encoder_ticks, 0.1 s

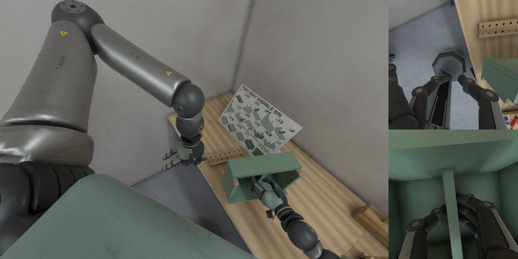R joints 51 60 -120 119 42 -18 -40, 464 -122 142, 73 57 -38, -60 80 3, 11, tips 0 -18 144, 23 11 146, 0 12 146, -23 12 146. L joints 113 36 -116 139 -68 3 -50, 352 155 259, -1 1 -100, 50 -86 -1, 16, tips 0 18 145, 23 -103 129, 0 -16 147, -23 -102 129. Torso joints 854. Base. Camera 126 32 776, 57 28 -77, 43 -90 0
2631,2727,680,3407,2525,1847,1598,11,0,-18,144,23,11,146,0,12,146,-23,12,146,3335,2459,724,3631,1270,2086,1474,16,0,18,145,23,-103,129,0,-16,147,-23,-102,129,854,0,0,2048

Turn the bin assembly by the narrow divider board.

2631,2731,680,3411,2529,1850,1594,0,0,18,122,23,-7,137,0,-8,136,-23,-7,137,3335,2459,723,3632,1271,2084,1475,16,0,18,145,23,-102,130,0,-15,147,-23,-102,130,855,0,0,2053
